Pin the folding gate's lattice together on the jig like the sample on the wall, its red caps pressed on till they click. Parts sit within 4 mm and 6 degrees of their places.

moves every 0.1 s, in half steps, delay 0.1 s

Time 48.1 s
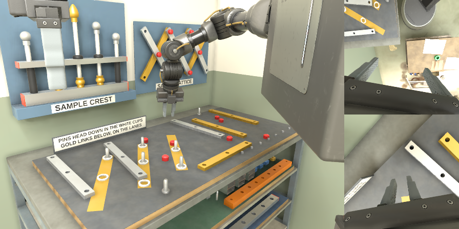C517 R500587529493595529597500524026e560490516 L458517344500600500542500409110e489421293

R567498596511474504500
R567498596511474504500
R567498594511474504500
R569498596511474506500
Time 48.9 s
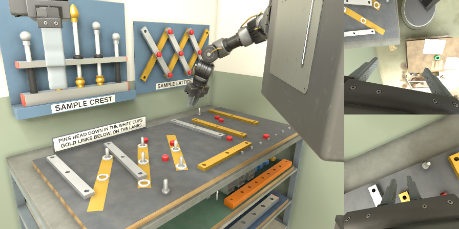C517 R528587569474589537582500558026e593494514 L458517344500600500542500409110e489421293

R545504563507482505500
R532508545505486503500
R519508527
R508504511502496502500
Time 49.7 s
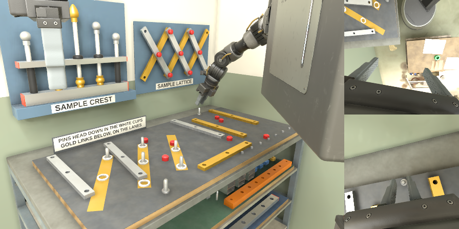C517 R537588582466586537573500568026e593494514 L458517344500600500542500409110e489421293

R502550500e453498510
R500552498
R498534498
R500516498
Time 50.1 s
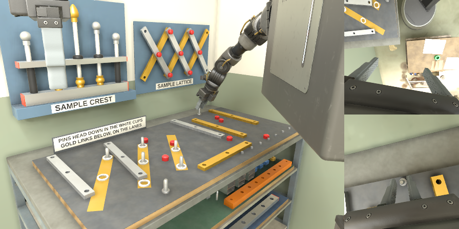C517 R537597582466586537573500568026e585494516 L458517345500600500542500409110e489420293

hold
R502498498
R500498498500500500474
hold
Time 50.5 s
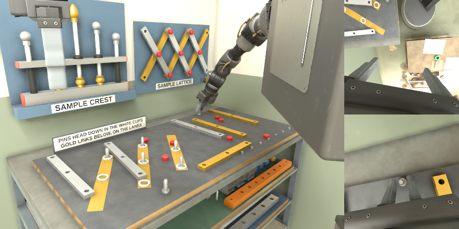C517 R537598582466586537573500568026e584494516 L458517344500600500542500409110e489420293

hold
R500500500
hold
hold
R500478500
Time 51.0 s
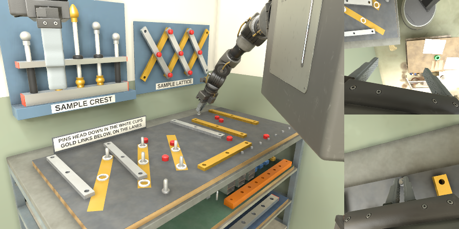C517 R537598582466586537573500568011e584494516 L458517344500600500542500409110e489420293

R498452498
R484428493500502500500e546476494
R467418485
R436432472
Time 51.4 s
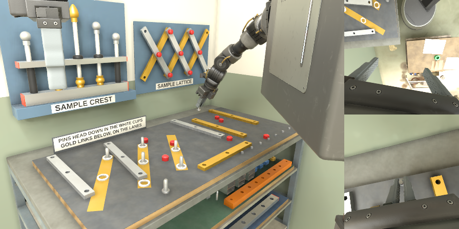C517 R535587581466586537574500567011e592491515 L458517345500600500542500409110e489420293

R408454459
R394476451
R391488448
R397494445
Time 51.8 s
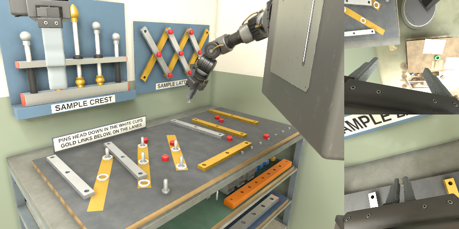C517 R517579572466586537574500567011e585491516 L458517344500600500542500409110e489420293

R398498441
R402498438
R403498434
R404500429
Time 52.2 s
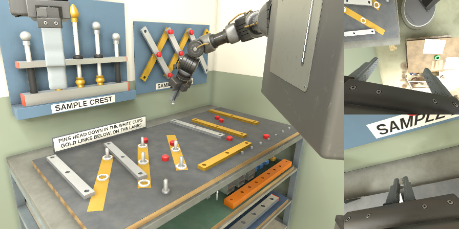C517 R496578560466586537574500567011e571492516 L458517344500600500542500409110e489420293

R408500425
R413500422500498500500
R418498415
R424498412500496500500
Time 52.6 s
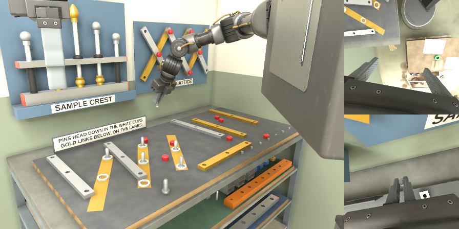C517 R478579544466586537574500568011e556494515 L458517345500600500542500409110e489420293

R429498407
R436500401500496500500e428498482
R441500397500496500500e430496482
R449498393500494500500
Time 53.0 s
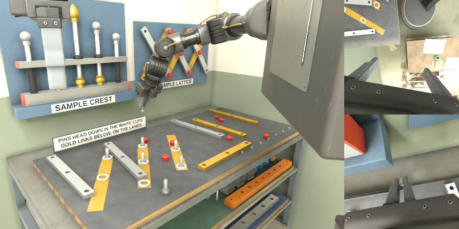C517 R464579525465586536572500570011e542494511 L458517344500600500542500409110e489421293

R458500389
R470500385498496498500
R478500384498494498500
R486500385500494500500e433492465
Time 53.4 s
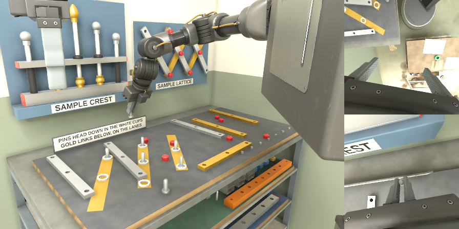C517 R456578502464587535570500572011e529495505 L458517344500600500542500409110e489420293

R496500383
R504498382500496500500
R510500381e422484449
R518500381500496498500e411462434
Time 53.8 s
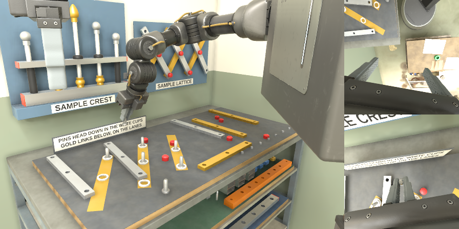C517 R456578477462586533567501574011e514493496 L458517344500600500542500409110e489421293

R525498386500496500500e407448421
R531500387500496500500e408446404
R535500388500496498500e409442386
R542498389e415452373
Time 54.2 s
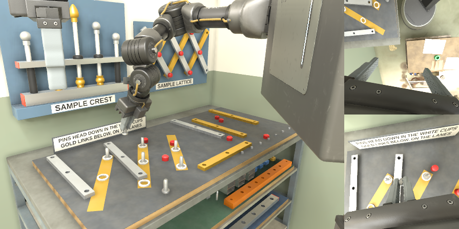C517 R461579454461586532565501576011e496483477 L458517344500600500542500409110e489421293

R546500391500498498500e423460359
R550502392500498500500e430466342
R553504393500496500500e444476327
R555510395e459484320
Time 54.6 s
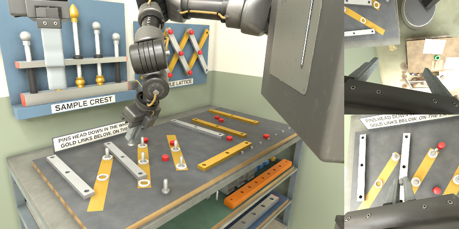C517 R471579432461586531563500578011e482475445 L458517344500600500542500409110e489420293

R556520401500498498500e475506334
R550530414e486530362
R541542434500498500500
R526546461
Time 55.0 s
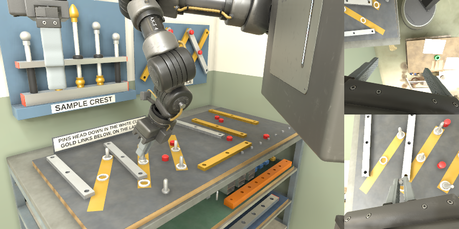C517 R482584412461587531561500579011e478481416 L458517344500600500542500409110e489421293

R511540484
R503526495
hold
hold
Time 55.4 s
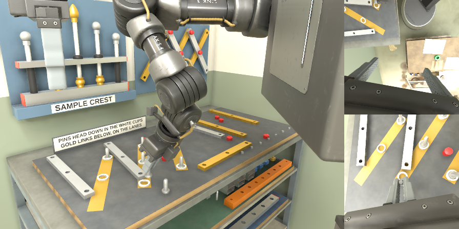C517 R484591409460586531561500579011e478487412 L458517345500600500542500409110e489421293

hold
hold
R488506510
R477516520
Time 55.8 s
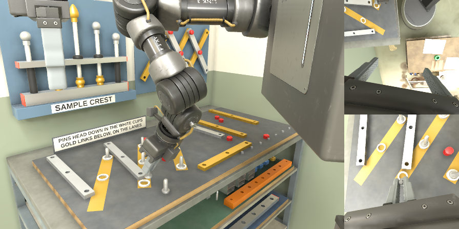C517 R484590409460586531561500579011e478487413 L458517344500600500542500409110e489421293

R481522518
R493524507
R500522500
R502518498
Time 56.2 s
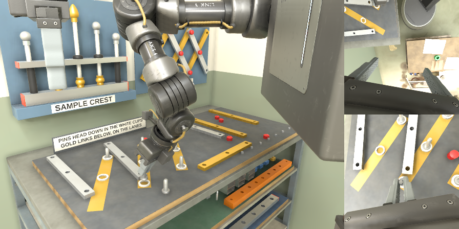C517 R481595412460587530561500579011e478491417 L458517345500600500542500409110e489421293

R502514498
R500512500
hold
R500502500
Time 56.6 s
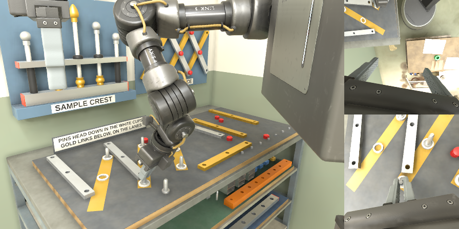C517 R481598411460586531561500579011e478493417 L458517344500600500542500409110e489421293

hold
hold
R500500500500500500510
hold
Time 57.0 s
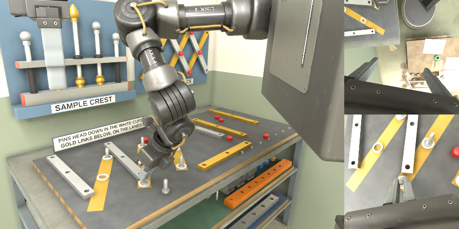C517 R481598411460586531561500579011e478493417 L458517344500600500542500409110e489421293

hold
hold
R502490500
R502474500498500498500
